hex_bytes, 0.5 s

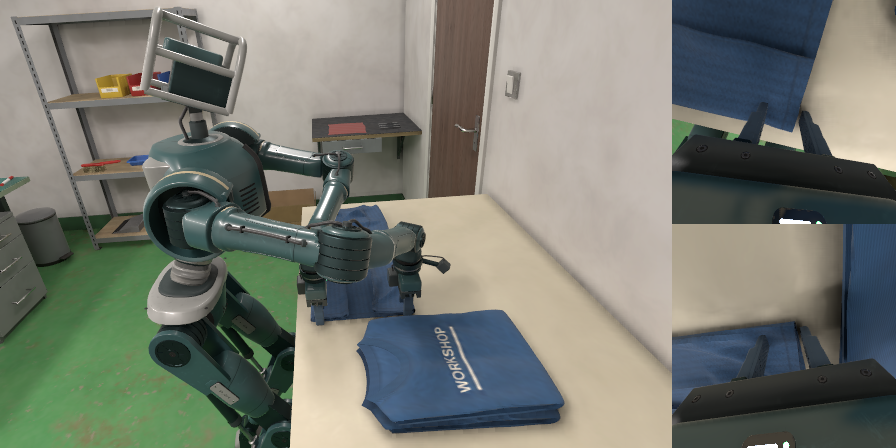R 140 651 839, 0 99 10, 4 10 -99, 45. L -76 651 826, 1 99 11, 3 11 -99, 45. Base. Camera 1467, -2 44 90, 100 6 0

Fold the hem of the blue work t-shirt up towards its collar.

8027E481C82C7EE801B0D8047EB8198267EC803AFE800800800
